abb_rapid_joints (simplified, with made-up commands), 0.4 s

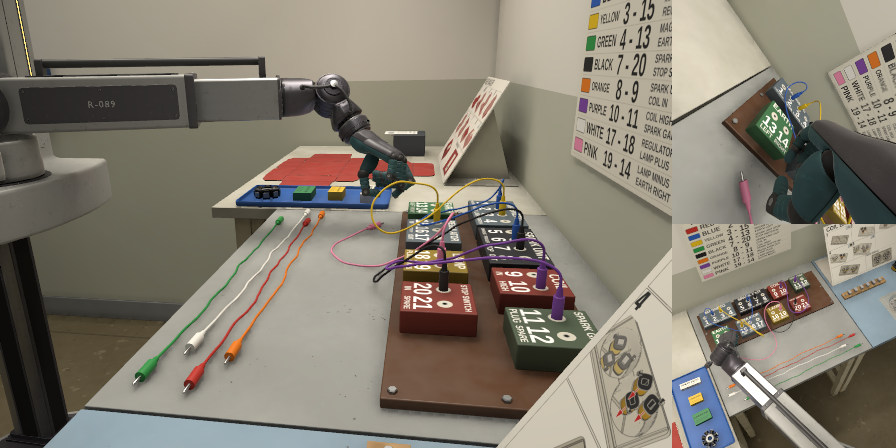R joints -22 90 133 -32 -62 27, 731 184 61, 1 -30 -95, 100 -3 3, 5, tips 17 30 104, 18 66 105, 6 35 85, -9 31 77, -18 32 68. Torso joints 609. Base. Camera 829 -762 314, -19 93 -30, 98 20 -2
MoveAbsJ [-22.2,89.6,132.6,-32.1,-61.6,26.9], v10, fine, tool0;
g_MoveTo 5.2;
Set_thumb [17.2,30.2,103.6];
Set_index [18.3,65.7,105.0];
Set_middle [6.2,35.3,85.3];
Set_ring [-8.8,31.1,76.5];
Set_little [-17.9,31.7,68.1];
Set_torso [608.7];
Set_base [0.0,0.0,0.0];

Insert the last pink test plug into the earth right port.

MoveAbsJ [-20.5,88.9,111.2,-27.5,-58.2,39.8], v300, fine, tool0;
g_MoveTo 5.9;
Set_thumb [17.3,29.5,103.6];
Set_index [17.5,65.1,104.9];
Set_middle [6.3,35.4,85.8];
Set_ring [-9.2,31.8,78.4];
Set_little [-17.7,32.6,70.2];
Set_base [0.0,0.1,0.0];
